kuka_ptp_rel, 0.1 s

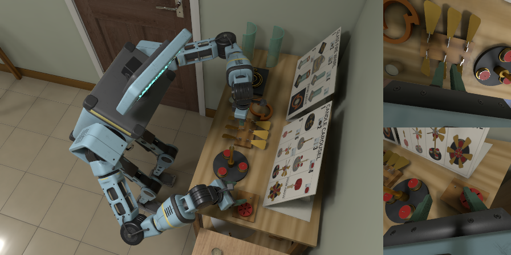R joints 75 36 -31 108 -119 71 -4, 612 -159 78, 53 56 -64, 73 -69 0, 72. L joints 129 37 -87 101 -87 94 -112, 528 166 104, 4 0 -100, 7 -100 0, 15. Torso joints 320. Base. Camera 706 -661 1311, -26 49 -83, 92 37 -7

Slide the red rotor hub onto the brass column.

R: PTP_REL {A1 -1.13, A2 1.04, A3 0.75, A4 0.74, A5 -2.18, A6 -0.19, A7 2.65}
